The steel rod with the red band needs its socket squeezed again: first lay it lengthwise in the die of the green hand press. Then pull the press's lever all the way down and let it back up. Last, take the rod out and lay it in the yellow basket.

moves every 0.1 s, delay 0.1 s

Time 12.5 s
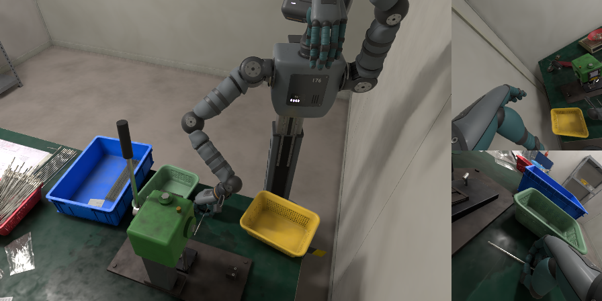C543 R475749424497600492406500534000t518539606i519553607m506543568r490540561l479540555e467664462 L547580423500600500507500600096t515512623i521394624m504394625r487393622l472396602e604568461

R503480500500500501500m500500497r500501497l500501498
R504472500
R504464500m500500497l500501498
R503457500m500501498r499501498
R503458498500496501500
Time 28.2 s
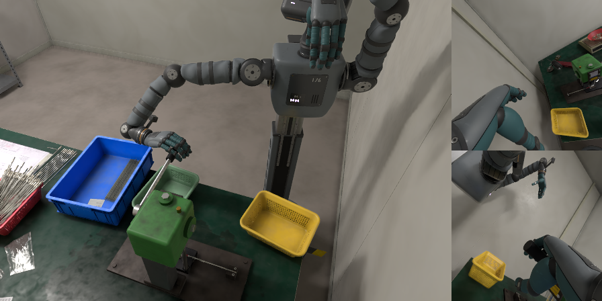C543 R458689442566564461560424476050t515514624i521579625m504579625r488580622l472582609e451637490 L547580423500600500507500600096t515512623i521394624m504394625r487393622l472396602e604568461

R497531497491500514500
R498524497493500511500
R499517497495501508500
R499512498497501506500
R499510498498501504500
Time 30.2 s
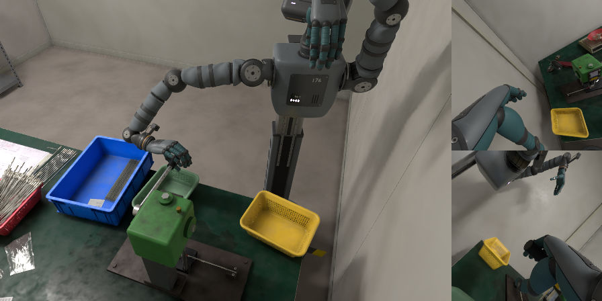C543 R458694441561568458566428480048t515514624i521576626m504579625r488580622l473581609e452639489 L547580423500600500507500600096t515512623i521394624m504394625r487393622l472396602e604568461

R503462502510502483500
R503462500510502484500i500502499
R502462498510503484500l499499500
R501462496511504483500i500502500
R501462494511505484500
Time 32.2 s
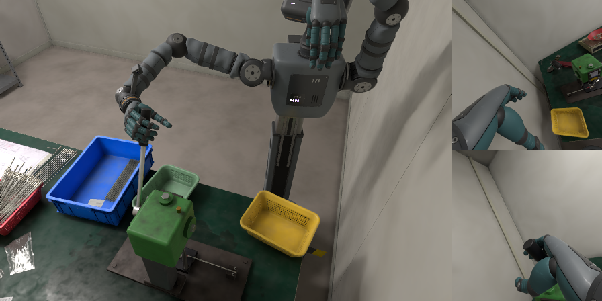C543 R451626407586519453464458417050t515514624i521579626m504579625r488580622l473583609e455612501 L547580423500600500507500600096t515512623i521394624m504394625r487393622l472396602e604568461

R492484469514511492500
R492487471513511492500
R492490474512510494500
R493493478509508496500
R493494483506506497500
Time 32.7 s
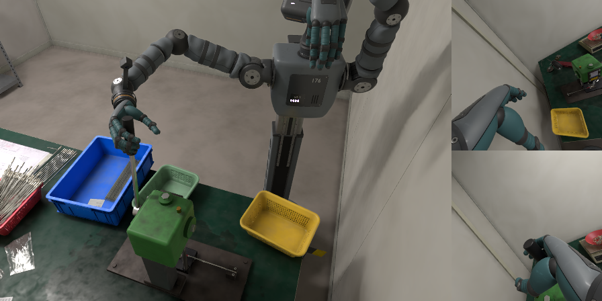C543 R446619390579522442445484418050t515514624i521579626m504579625r488580622l473582609e456606494 L547580423500600500507500600096t515512623i521394624m504394625r487393622l472396602e604568461

R486493494
R477491506501501499500
R470489517
R467489525l500501500
R473491525
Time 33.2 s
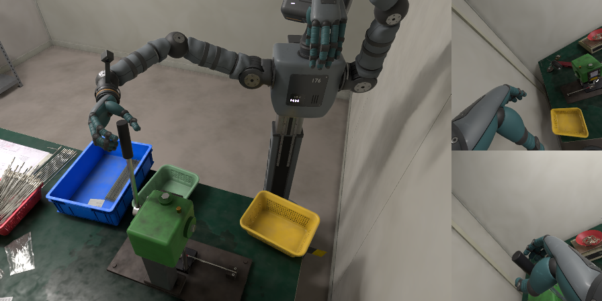C543 R433615391577522440441489420050t515514624i521579626m504579625r488580622l472581609e456605487 L547580423500600500507500600096t515512623i521394624m504394625r487393622l472396602e604568461

R483493518
R493495510
R500498505
hold
hold
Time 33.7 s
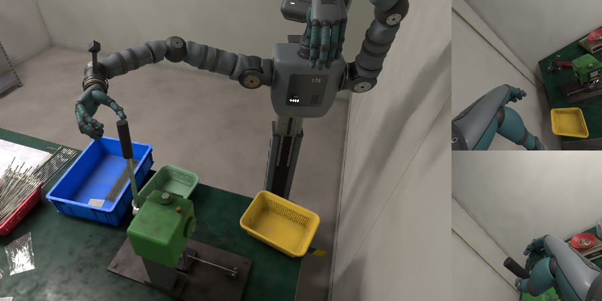C543 R425613397577522440441489420050t515514624i521579626m504579625r488580622l472582609e456608485 L547580423500600500507500600096t515512623i521394624m504394625r487393622l472396602e605568461

hold
Rt500498500i499503500m500498499r500499500
Rt500491501i498508501m500484491r500491498l501496500
Rt500482500i496518500m501469473r501469482l503477495
Rt500480499i495519499m502469457r502463461l506458475
Rt500483498i496517497m502482465r502474451l505464458
Rm501495478r501490468l502482460
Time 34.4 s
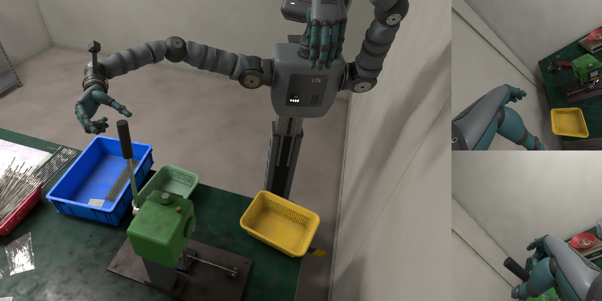C543 R425613397577522440441489420065t515493624i516602625m506544583r489541583l478540585e456608485 L547580423500600500507500600096t515512623i521394624m504394625r487393622l472396602e604568461

Rt500495499
Rm500500496r500500498l501500493
Rr500500498l501500498
R503501503501500501500t500504501i500490502r500501496l500501497
R505506507502500504500t500510501i500484501
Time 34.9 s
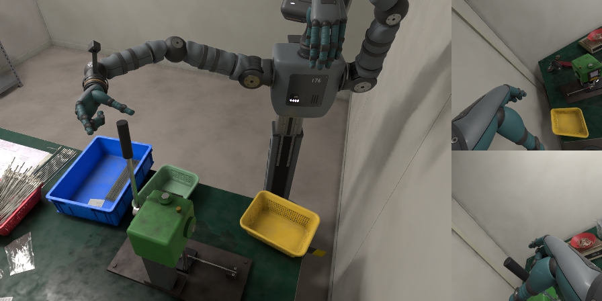C543 R425613398577522440441489420071t515488623i515605624m506543575r490539569l479538562e456608485 L547580423500600500507500600096t515512623i521394624m504394625r487393622l472396602e604568461

R509513512504499507500t500511501i500484496l500501498
R513522516506498511500t500511500i500488490
R518530518507497513500t500510495i501489484
R522536518507496514500t500512488i501489488
R525539516507497515500t501512484i501490493
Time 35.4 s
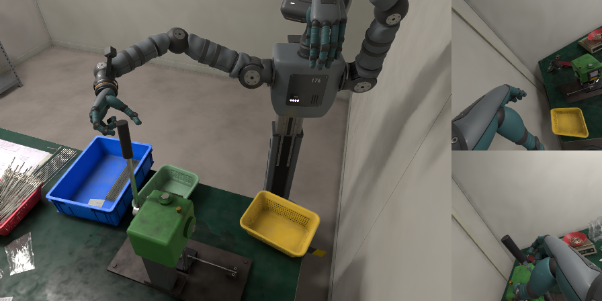C543 R432628406572544447447486416037t515508620i516578610m506543575r490540566l478539560e457603496 L547580423500600500507500600096t515512623i521394624m504394625r487393622l472396602e604568461

R527540513506497514500t501510487i501490498
R528540510506497513500t501511493i501490499
R529541508505498513500t501510497i501495499
R529541506504498512500t501511499i501495500
R529540504504498512500
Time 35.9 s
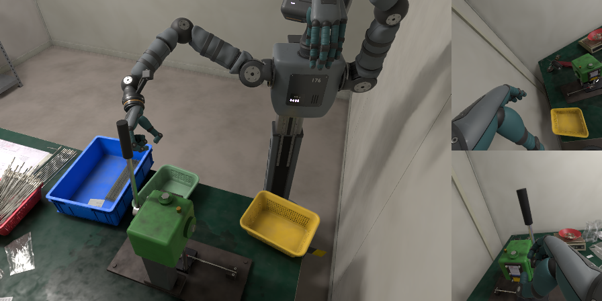C543 R445650411562564455454483413016t517523607i517566607m506543575r490540566l478539560e460601504 L547580423500600500507500600096t515512623i521394624m504394625r487393622l472396602e604568461

R530540501504498512500t500499500i500499500
R531540500503499511500t499497499i500496498m500500498r500500498l500500499
R530540498503499511500t500499500i500499500m500501500r501500500l501500500
R529541496502499511500t501503500
R528541495502500511500t501504500i500501501m500500501r500500501l500500501
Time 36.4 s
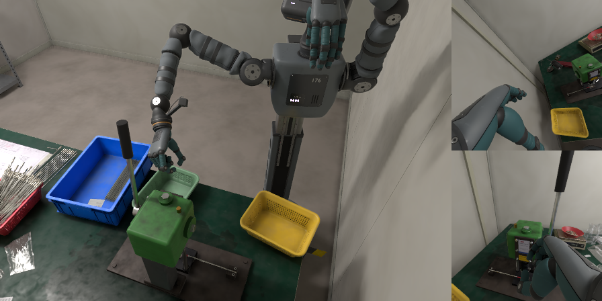C543 R460673410547579460461479411012t517526606i518563607m506544574r490540566l479539559e458606507 L547580423500600500507500600096t515512623i521394624m504394625r487393622l472396602e604568461

R528540494502500511500t500501500i500499500
R528540492502500511500t500502500i500501500
R528540489501501511500e490537482
R527539486501501511500i500501500
R525539483500502511500
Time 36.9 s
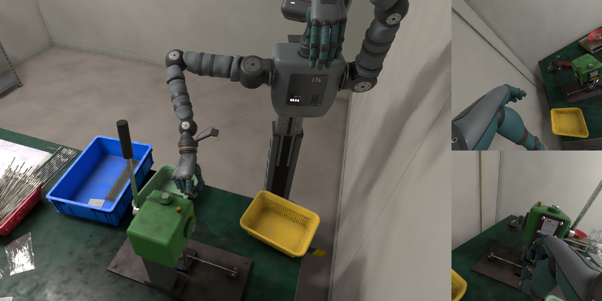C543 R475696405530588463465474410009t518530606i518564608m506543574r490540566l478539560e452627503 L547580423500600500507500600096t515512623i521394624m504394625r487393622l472396602e604568461

R523540481500502512500
R520538478499503512500
R517538475499503512500
R513535470499504513500
R507532466499505512500
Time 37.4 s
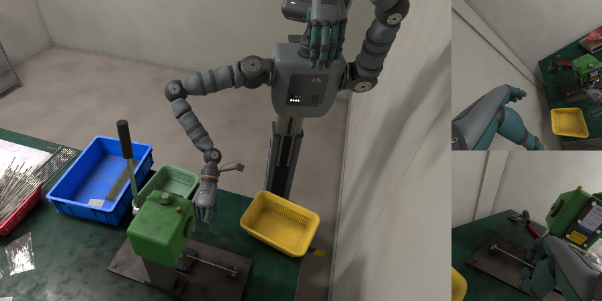C543 R485719392508592461468465412008t518530606i518564608m506543574r490540566l478539560e453642477 L547580423500600500507500600096t515512623i521394624m504394625r487393622l472396602e604568461

R500527464498505510500
R495523465498503507500
R492520470499502503500
R492518478
R494515486500500500500
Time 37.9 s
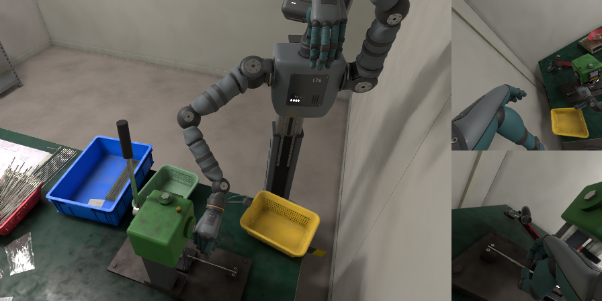C543 R483734372494591459467459415008t518530606i518564608m506543574r490540566l478539560e466657456 L547580423500600500507500600096t515512623i521394624m504394625r487393622l472396602e604568461

R497513493e510508490
R499511496
R499509496
R500505499
hold
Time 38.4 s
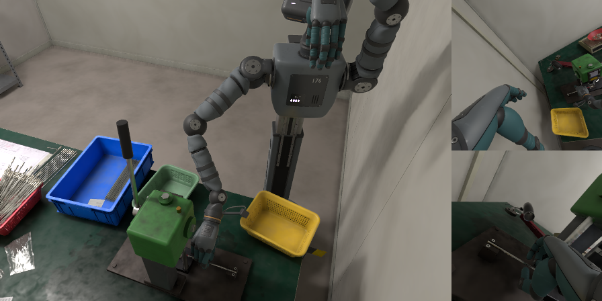C543 R481740369494591459468460414008t518530606i518564608m506543574r490540566l478539560e470661453 L547580423500600500507500600096t515512623i521394624m504394625r487393622l472396602e604568461

hold
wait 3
R499499500
hold
R500499500
hold
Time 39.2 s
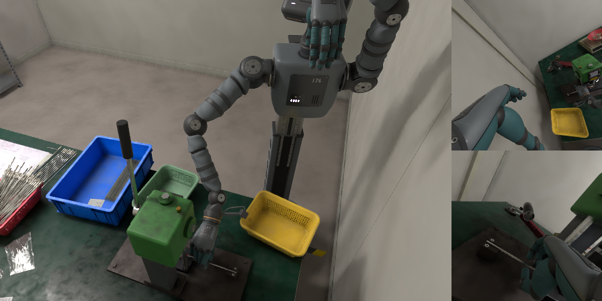C543 R481740369494591459468459415008t518530606i518564608m506543574r490540566l478539560e470661454 L547580423500600500507500600096t515512623i521394624m504394625r487393622l472396602e604568461

hold
Rt500502500i500497500
Rt500505500i500495500
Ri500495500
Ri501495500
Ri501495500
Rt500501500i501495500
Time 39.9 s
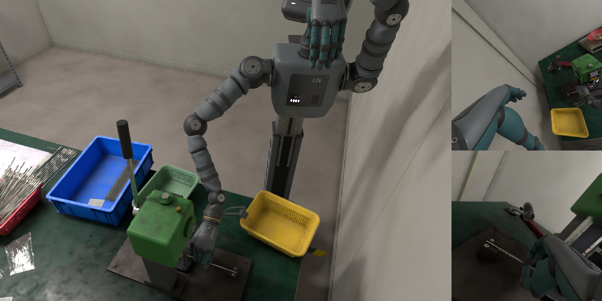C543 R481740369494591459468459415000t518535606i519558608m506543574r490540566l478539560e470661453 L547580423500600500507500600096t515512623i521394624m504394625r487393622l472396602e604568461

Rt500502500i500495500
Rt500503500i500495500
Rt500503500
Rt500499499i500499499
Rt500501498i501497497m500500499r500500499l501500499
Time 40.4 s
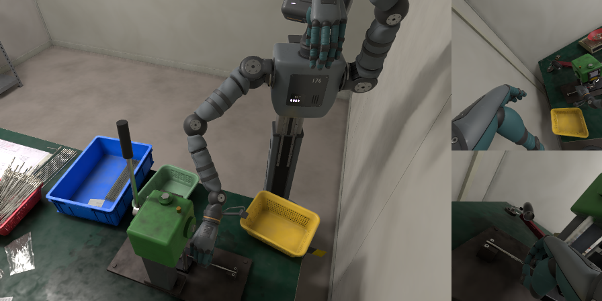C543 R481740369494591459468459415000t518537607i519553609m506543574r490540566l478539560e470661453 L547580423500600500507500600096t515512623i521394624m504394625r487393622l472396602e604568461

Rt500503497i501495496m500500497r500500497l501500497
Ri501496498
Rt500503499m500500497r500500497l501500497
Rt501504499m500500497r500500497l501500497
Rt501503499m500500497r500500497
